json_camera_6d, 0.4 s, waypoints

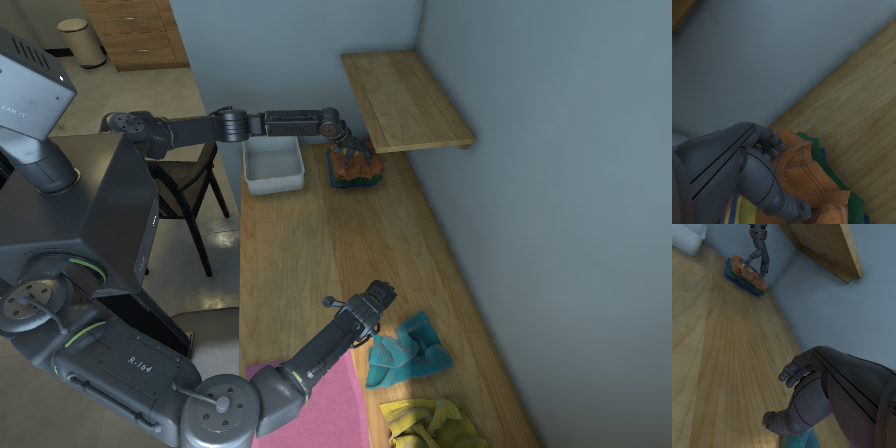R 95 195 828, 7 52 85, 54 -74 40, 40, tips 13 13 105, 17 66 105, 3 66 105, -11 66 102, -23 68 92. L 75 -212 1160, -1 62 78, -97 19 -16, 64, tips 12 0 104, 18 -78 105, 3 -77 105, -11 -78 102, -23 -79 90. Base. Camera 864, 2 -62 -78
{"right": {"position": [0.095, 0.195, 0.828], "rotation": [-0.838, -0.434, 0.330, 0.541, -0.738, 0.403], "gripper": 0.040, "thumb": [0.013, 0.013, 0.105], "index": [0.017, 0.066, 0.105], "middle": [0.003, 0.066, 0.105], "ring": [-0.011, 0.066, 0.102], "little": [-0.023, 0.068, 0.092]}, "left": {"position": [0.075, -0.212, 1.160], "rotation": [0.244, 0.760, -0.602, -0.970, 0.187, -0.157], "gripper": 0.064, "thumb": [0.012, 0.000, 0.104], "index": [0.018, -0.078, 0.105], "middle": [0.003, -0.077, 0.105], "ring": [-0.011, -0.078, 0.102], "little": [-0.023, -0.079, 0.090]}, "base": [0.000, 0.000, 0.000]}

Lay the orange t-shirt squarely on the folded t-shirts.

{"right": {"position": [0.085, 0.204, 0.829], "rotation": [-0.816, -0.459, 0.351, 0.578, -0.668, 0.469], "gripper": 0.040, "thumb": [0.013, 0.013, 0.105], "index": [0.018, 0.066, 0.105], "middle": [0.003, 0.066, 0.105], "ring": [-0.011, 0.066, 0.102], "little": [-0.023, 0.068, 0.092]}, "left": {"position": [0.076, -0.189, 1.196], "rotation": [0.271, 0.757, -0.594, -0.962, 0.202, -0.182], "gripper": 0.064, "thumb": [0.013, -0.001, 0.104], "index": [0.018, -0.078, 0.105], "middle": [0.003, -0.077, 0.105], "ring": [-0.011, -0.078, 0.102], "little": [-0.023, -0.079, 0.090]}, "base": [0.000, 0.000, 0.000]}
